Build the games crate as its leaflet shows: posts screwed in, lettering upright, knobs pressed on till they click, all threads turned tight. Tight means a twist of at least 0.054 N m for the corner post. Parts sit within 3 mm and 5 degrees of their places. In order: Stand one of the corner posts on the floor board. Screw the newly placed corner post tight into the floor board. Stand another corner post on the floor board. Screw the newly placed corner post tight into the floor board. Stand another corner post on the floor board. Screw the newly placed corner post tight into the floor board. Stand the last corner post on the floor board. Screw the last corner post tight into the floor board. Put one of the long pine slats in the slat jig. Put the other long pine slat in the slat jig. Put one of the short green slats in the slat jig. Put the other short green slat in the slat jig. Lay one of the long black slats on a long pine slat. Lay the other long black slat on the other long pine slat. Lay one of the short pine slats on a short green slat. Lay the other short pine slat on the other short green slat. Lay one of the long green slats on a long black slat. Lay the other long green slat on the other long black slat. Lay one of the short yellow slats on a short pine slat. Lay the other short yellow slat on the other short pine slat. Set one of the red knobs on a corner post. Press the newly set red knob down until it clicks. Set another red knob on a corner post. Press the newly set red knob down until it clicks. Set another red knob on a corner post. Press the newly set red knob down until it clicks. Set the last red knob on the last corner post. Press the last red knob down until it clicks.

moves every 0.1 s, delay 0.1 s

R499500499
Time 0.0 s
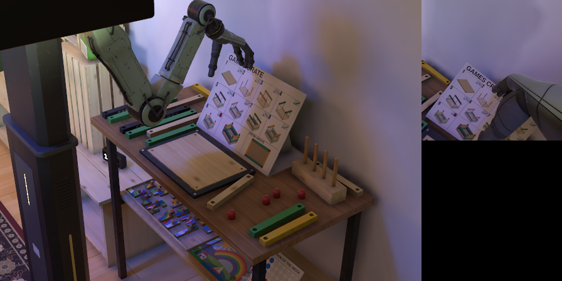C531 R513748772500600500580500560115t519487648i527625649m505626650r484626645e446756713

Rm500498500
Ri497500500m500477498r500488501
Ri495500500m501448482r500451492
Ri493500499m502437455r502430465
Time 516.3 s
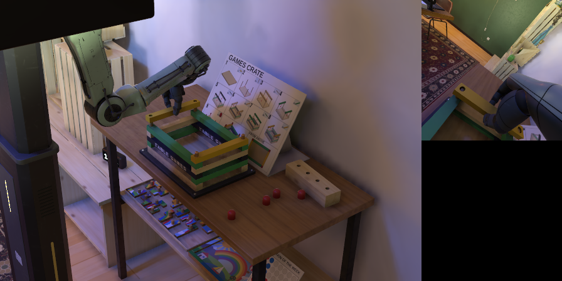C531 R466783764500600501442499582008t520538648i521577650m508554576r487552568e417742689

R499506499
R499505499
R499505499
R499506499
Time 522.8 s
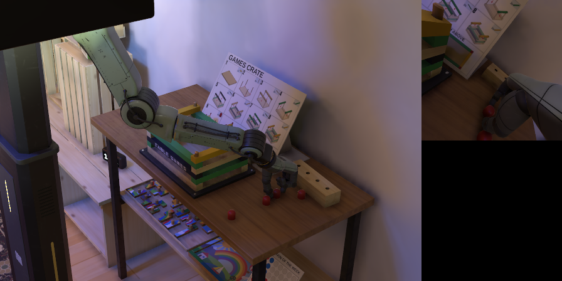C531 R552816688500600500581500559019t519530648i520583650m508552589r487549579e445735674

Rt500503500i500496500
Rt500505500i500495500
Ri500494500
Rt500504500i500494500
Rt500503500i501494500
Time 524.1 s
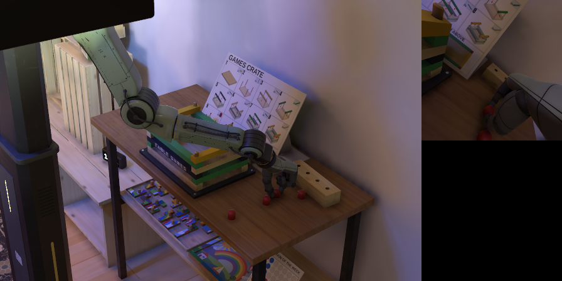C531 R552816688500600500581500559008t520536648i521574650m508553585r487549575e445735674

Rm500500496r500501497
hold
R498495499m500500497r500501497
R498485499m500500497r500501497
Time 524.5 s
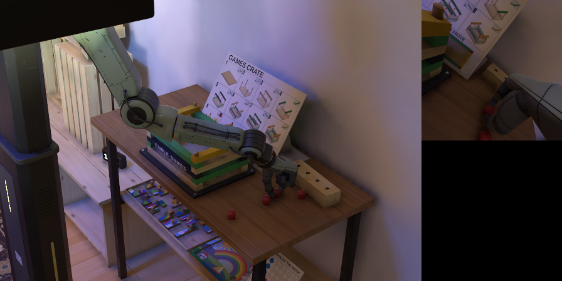C531 R552816688500600500581500559008t519536648i521574650m508553580r487550571e445735674

R497473501500502500500
R494463505500504500500t502512497m500501498r500501498
R490458511500506500500
R485457518500507500500
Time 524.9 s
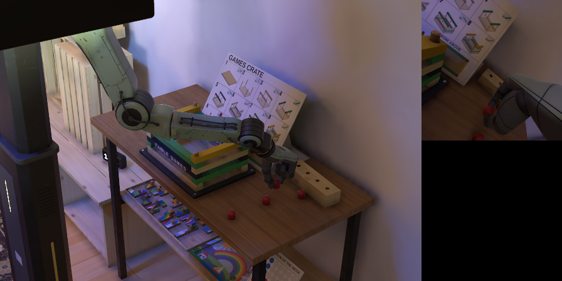C531 R551805689501600499583500556008t520536648i521574650m508553577r487551568e440737675

R480460524501507500500
R476464529501508501500
R474468532500508501500
R472472534500508501500
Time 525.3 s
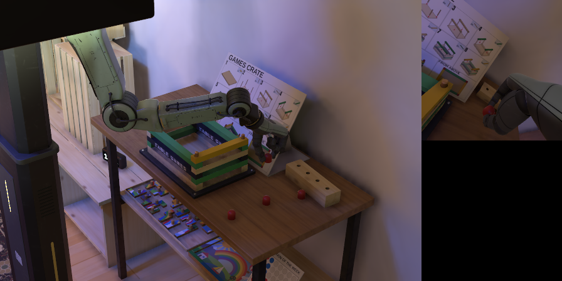C531 R543787699501600500589499546009t520536648i521574650m508554576r487551567e430740679

R470476536500508501500
R469478538501508501500
R469481538501508500500
R468483539500508500500
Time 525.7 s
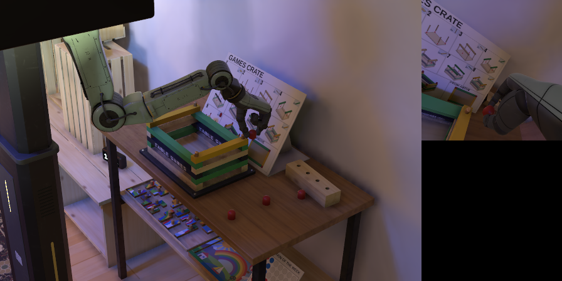C531 R531775715501600500594499535009t520536648i521574650m508554576r487551567e420742682

R467485540500509501500
R468487540501509501500
R468490540501508501500
R467492541500508501500
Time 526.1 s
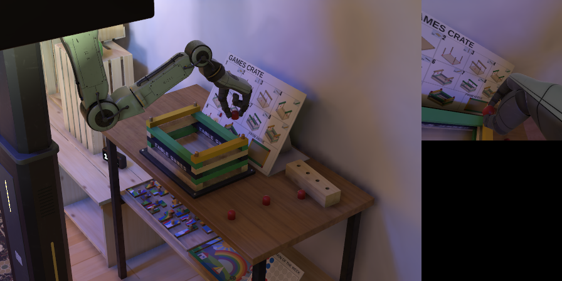C531 R517768733501600500598499521009t520536648i521574650m508554576r487551567e414743684

R467494541500508501500
R467496541501507500500
R467499541501507501500
R466503541500508501500
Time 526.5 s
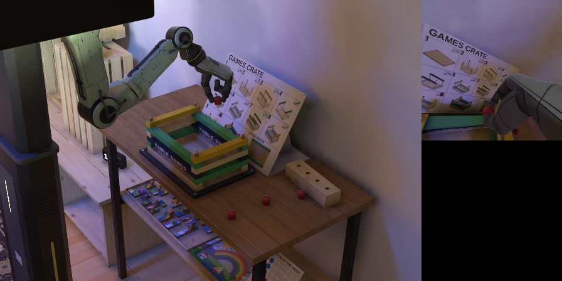C531 R503765751502600500600498509009t520536648i521574650m508554576r487551567e413743688

R468507540500507501500
R470512538500506501500
R474516531501506501500
R482516521501504501500
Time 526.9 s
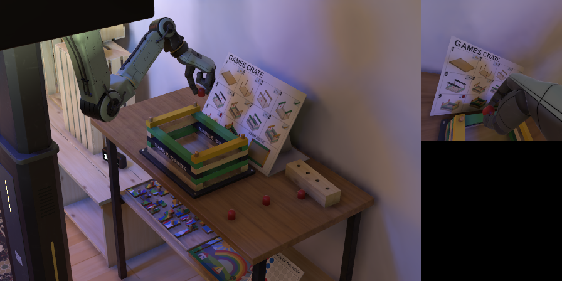C531 R489767769501600499600499498009t520536648i521574650m508554576r487551567e413742695

R490513511500502501500
R496507503
R499502499501500500500
hold
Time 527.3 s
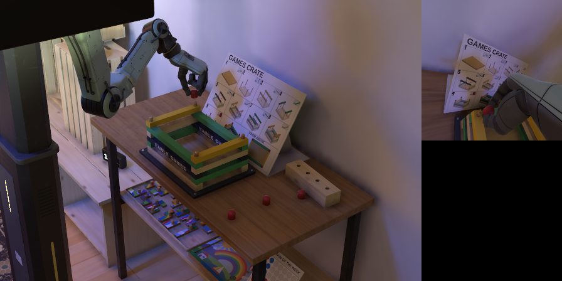C531 R484773775500600499600500493009t520536648i521574650m508554576r487551567e413741698

hold
R499506503
R500512506
R501513505
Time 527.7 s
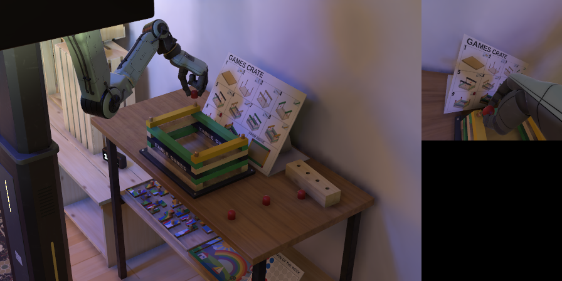C531 R484774776501600500600499493009t520536648i521574650m508554576r487551567e413741698

R500512502
R499510499
R498509498
R499508499
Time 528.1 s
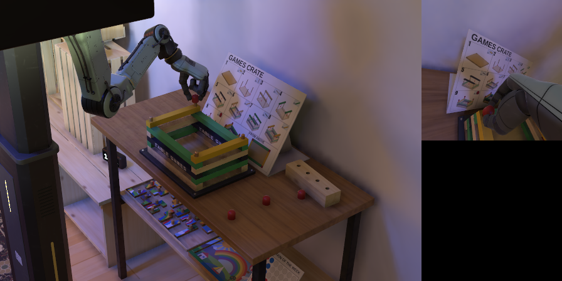C531 R485779777500600500600500493009t520536648i521574650m508554576r487551567e413741698

R499507500
hold
R499502499
hold
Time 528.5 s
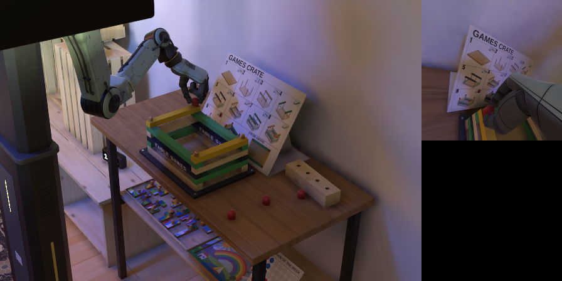C531 R485782777500600500600500493008t520536648i521574650m508554576r487551567e413741698

hold
Rt502509498i501492498
Rt501503499i500497499
Rt500499500i500501500
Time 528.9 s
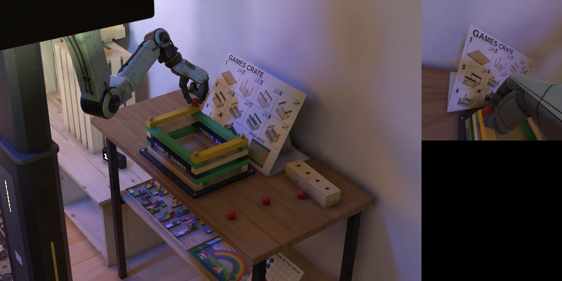C531 R485782777501600500600500493009t520536648i521574650m508554576r487551567e413741698

hold
Rt500499500
Ri500501500
Rt500497500i500503500
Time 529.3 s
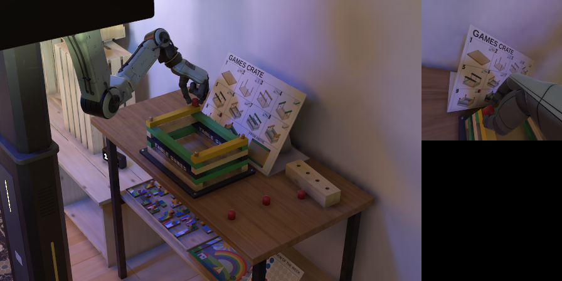C531 R485782777501600500600500493011t520534648i521576650m508554576r487551567e413741698

Rt500495500i499507500m500499503r500499504
Ri499505500m500499507r500499506
Rt500498500m500500507r500499506
Rm500500507r500499507
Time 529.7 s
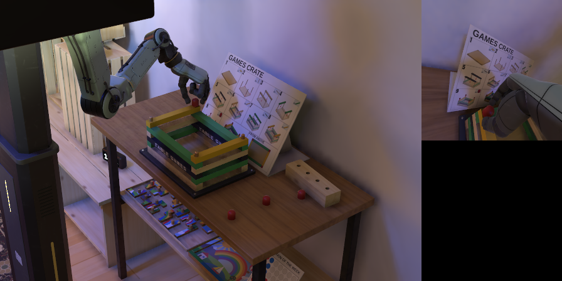C531 R485782777501600500600500493018t520530648i521582650m508553579r487550571e413741698

Rm500500503r500499506
Rm500500503r500499505
Rm500500503
hold
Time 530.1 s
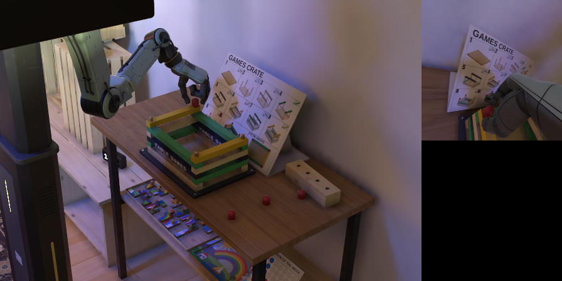C531 R485782777501600500600500493019t520529648i520582650m508553585r487549579e413741698

R499499499m499500502
R499492499m499500502
R500485499
R505484499m500500501
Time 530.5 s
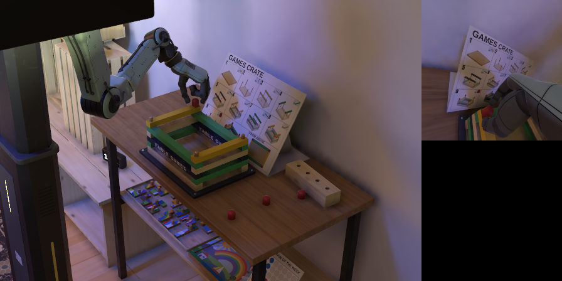C531 R485780777501600500600500493019t520529648i520582650m508552589r487549580e413741698

R512488499
R515495499
R514502499
R508507499
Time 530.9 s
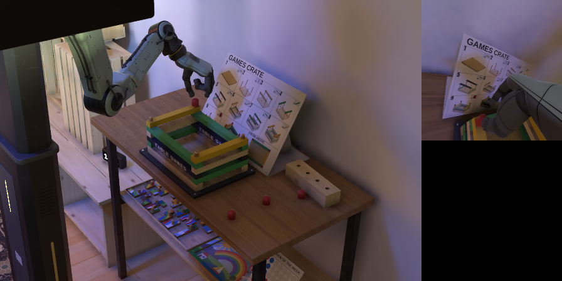C531 R490775777500600500600500493019t520529648i520582650m508552589r487549580e415741700

R501509499
R498510499
R498513498t500501501
R499513498t500500501
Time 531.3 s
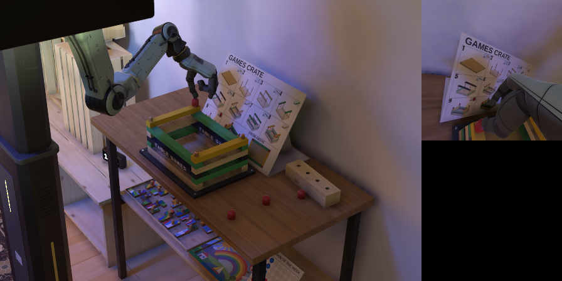C531 R492776777500600501600500493018t520530648i520582650m508552589r487549580e416740701

R499512498
R499509499
R499504498t501499501
R499496498
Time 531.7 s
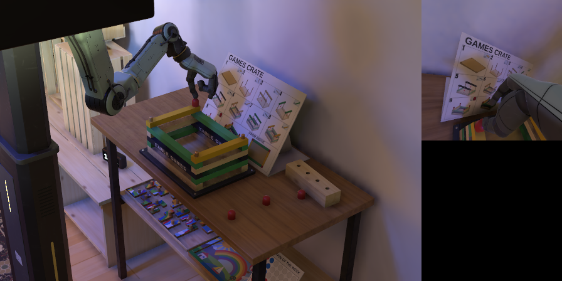C531 R492776778499600501600501493018t519530648i520582650m508552589r487549580e417740701

R498490499
R498491499
hold
hold
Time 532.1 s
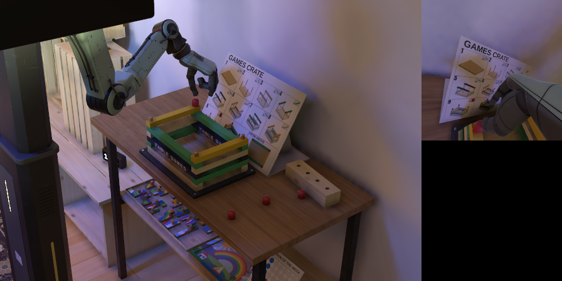C531 R492774777500600500600500493019t520529649i520582650m508552589r487549580e417740701

R499500500
R500499499
R502492496
R506486490
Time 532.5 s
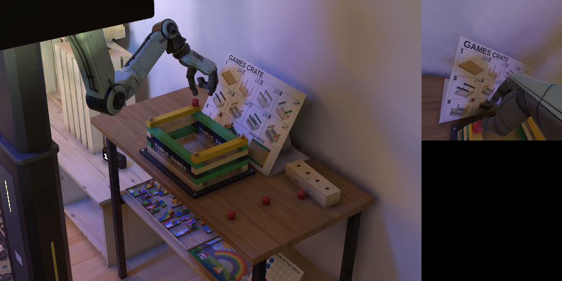C531 R492773777500600500600500493019t520529649i520582650m508552589r487549580e417740701

R516486478
R525491467
R530496461
R531500460500501500500
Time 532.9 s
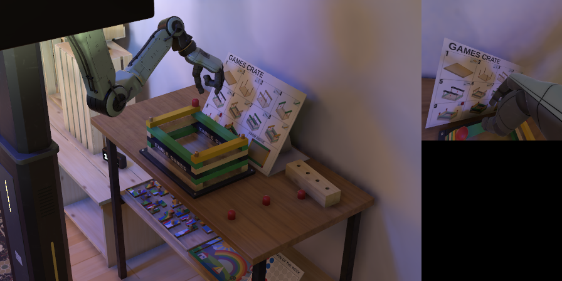C531 R499768768500600500600500493019t520529649i520582650m508552589r487549580e418741699

R531502460501506499500
R531504460502511499500
R531506459503514499500
R531508459503515499500
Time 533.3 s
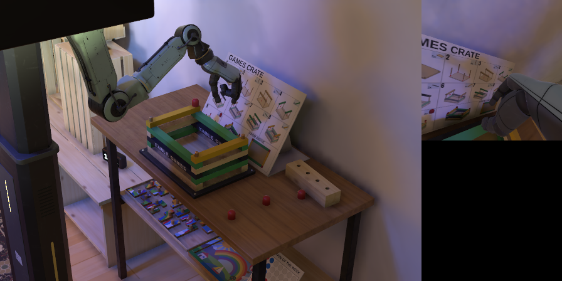C531 R513768751500600502599500485019t520529649i520582650m508552589r487549580e420741694

R531510459503515498500
R531510460503515498500
R530511460503516497500
R530513461503516497500
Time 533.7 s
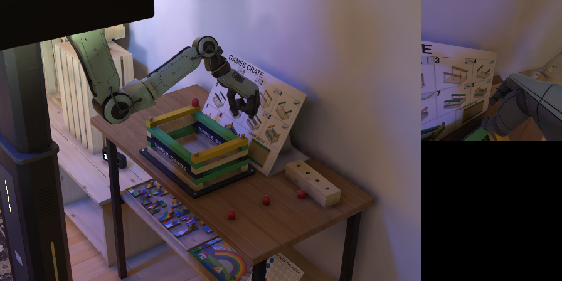C531 R528772733502600508593501464019t520529649i520582650m508552589r487549580e424741691

R530514461503516497500
R530515461502516497500
R529518461502516497500
R529519463503516497500
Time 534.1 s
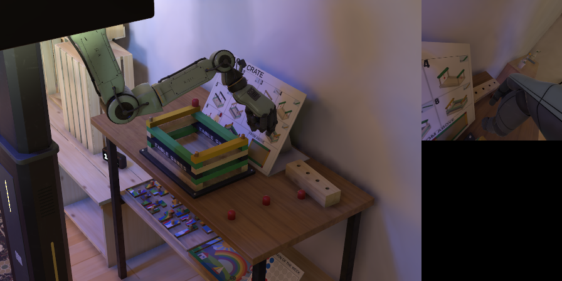C531 R541778716507599511582500443019t520529649i520582650m508552589r487549580e429740689

R528521464502516496500
R527523464502516496500
R525527466502516496500
R524530468502515496500
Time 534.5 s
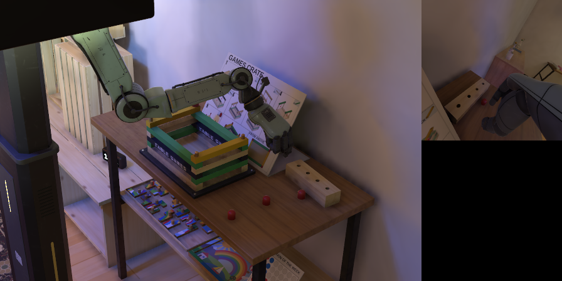C531 R554787700514598513566501425019t520529649i520582650m508552589r487549580e437737688

R521532472501514496500
R517533477501512497500
R511527486500509497500
R505519492500507498500
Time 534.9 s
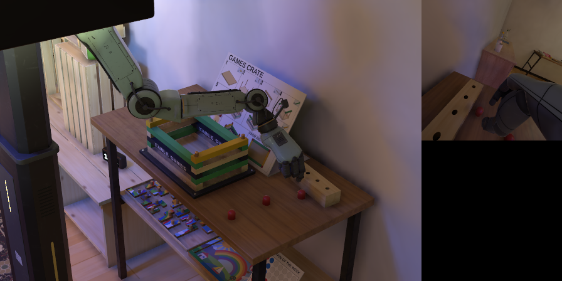C531 R565801688521597512549501413019t520529649i520582650m508552589r487549580e448733687

R500510497
hold
hold
hold
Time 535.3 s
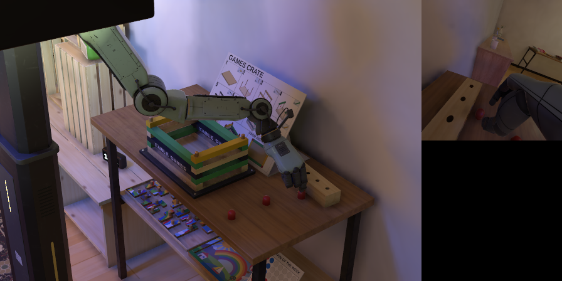C531 R566806685523597511544500410019t520529649i520582650m508552589r487549580e451731687

R504505501500500499500
R509510503
R509514503
R506516502
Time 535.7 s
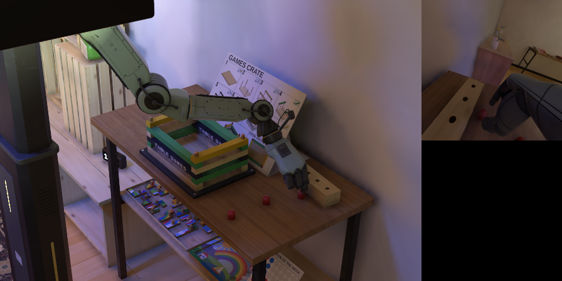C531 R569809686524597511544500410019t520529649i520582650m508552589r487549580e454730688

R501515500
R498510499
R497504499
hold
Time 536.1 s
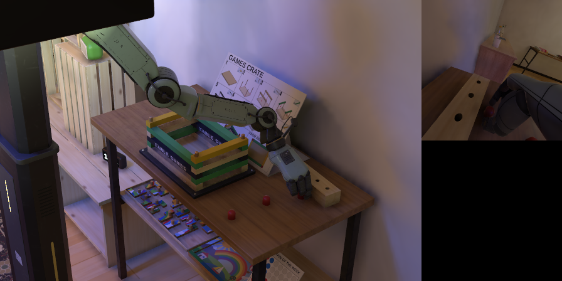C531 R571816687524597511544500410019t520529649i520582650m508552589r487549580e460726690

hold
R497499498t500504500i500498500
Rt500507500i500495500
Ri500494500
Rt499506500i500494500
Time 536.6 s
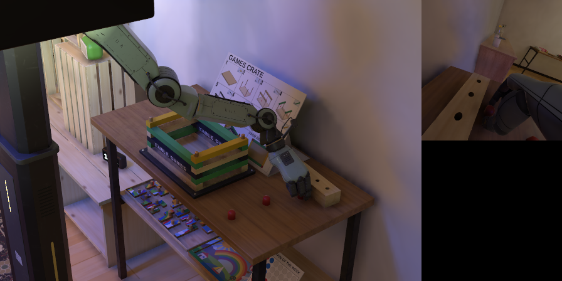C531 R571816687524597511544500410014t520533649i521581650m508552589r487549580e461725690

Rt500506500i501494500
Rt500504499i500496499
Rt501508497i501492497m500500497r500500498
Rt501513496i502487496m500500496r500500496
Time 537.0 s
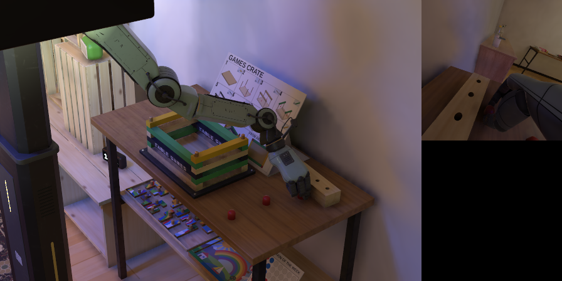C531 R571816687524597511544499410009t519537650i521577651m508552589r487549580e460725690

Rt501514496
Rm500500496r500500497
Rt502514496m500500496r500500497
Rm500500496r500500497
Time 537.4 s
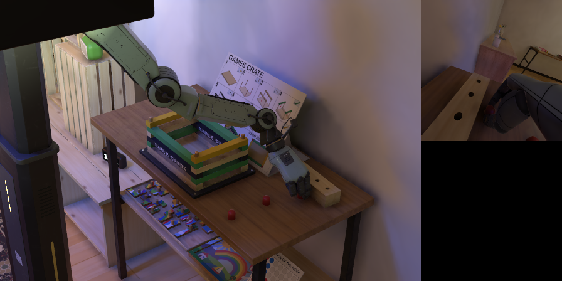C531 R571816687524597511544500410007t519537649i521576650m508553585r487549576e461725690

Ri502487496m500500496r500500497
R498497499m500500496r500501497
R498488499
R497480500500499500500m500500497r500501497
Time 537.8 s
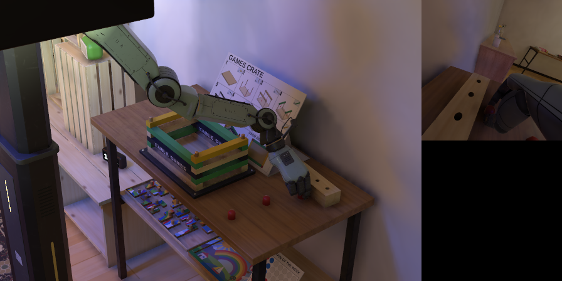C531 R571816687524597511544500410007t519538649i521576650m508553580r487549572e461725690

R492479503500497500500
R487479506500495500500m500501498r500501498
R485480507500493500500
R483480509500492500500r499501499
